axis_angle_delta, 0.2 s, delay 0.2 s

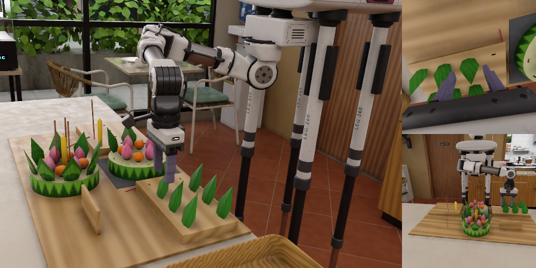R 709 253 98, -1 0 -100, -3 -100 0, 58. Base. Camera 1108 1036 517, -50 -79 -34, -85 52 6

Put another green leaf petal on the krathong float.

position: -0.1 0.1 -3.0; rotation: -0.36 0.42 0.83 0.9
base: 0.0 0.0 0.0
